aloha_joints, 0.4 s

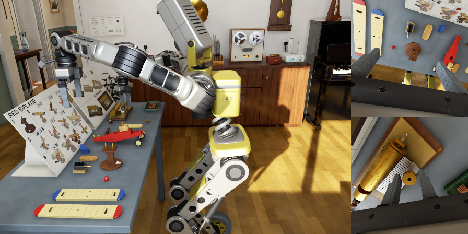R joints 99 65 -109 78 -84 80 49, 473 -445 60, 0 0 -100, -60 -80 0, 33. L joints 128 30 -115 68 -59 99 -147, 511 214 306, 0 0 -100, 0 -100 0, 110. Torso joints 308. Base. Camera 98 1184 612, 4 -93 -37, -100 -3 -3
[2.233, 0.524, -1.999, 1.186, -1.026, 1.727, -2.560, 1.00, 1.728, 1.137, -1.909, 1.367, -1.465, 1.394, 0.858, 0.30, 0.308, 0.000, 0.000, 0.000]

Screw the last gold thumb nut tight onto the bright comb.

[2.230, 0.526, -2.000, 1.193, -1.028, 1.721, -2.557, 1.00, 1.698, 1.140, -1.873, 1.366, -1.481, 1.400, -0.115, 0.30, 0.311, 0.000, 0.000, 0.000]
